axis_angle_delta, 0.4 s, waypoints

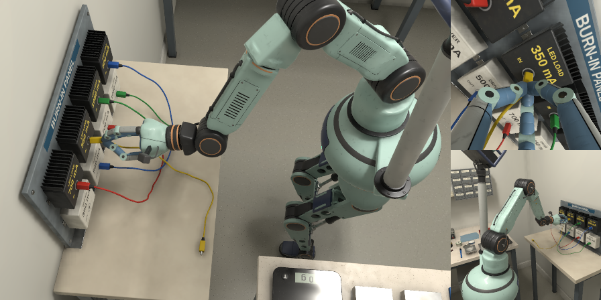R 602 319 210, 96 18 -20, 26 -83 50, 0, tips 0 -4 145, 4 4 145, -5 5 147. Base. Camera 235 813 1147, 9 -50 -86, -97 -23 4

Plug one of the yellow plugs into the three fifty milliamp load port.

position: 2.1 0.4 0.0; rotation: 0.26 -0.95 -0.18 2.6; gripper: 5.9; thumb: 0.0 3.5 -3.2; index: -4.0 -2.4 -5.0; middle: 4.2 -2.6 -5.5
base: 0.0 0.0 0.0
